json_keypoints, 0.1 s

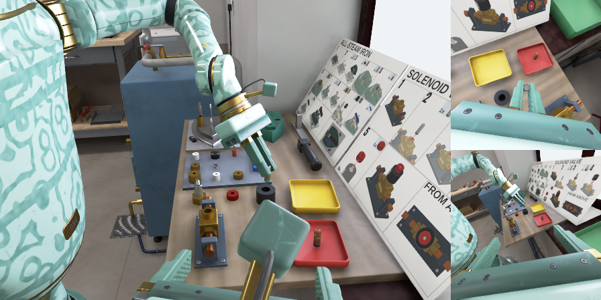R 435 -248 236, 17 92 -36, 98 -20 -4, 110. L 495 133 122, 44 -34 -83, -61 -79 0, 11. Camera 421 -467 465, -1 90 -45, 100 -1 -5
{"right": {"points": [413.9, -358.4, 279.3, 370.9, -235.5, 238.3, 498.2, -261.4, 233.4]}, "left": {"points": [442.6, 174.5, 221.4, 485.8, 121.1, 121.8, 504.9, 145.9, 121.7]}}

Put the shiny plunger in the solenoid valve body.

{"right": {"points": [413.8, -358.4, 279.4, 370.9, -235.6, 238.3, 498.2, -261.5, 233.5]}, "left": {"points": [397.2, 152.3, 227.3, 439.1, 99.7, 127.4, 452.7, 114.5, 127.3]}}
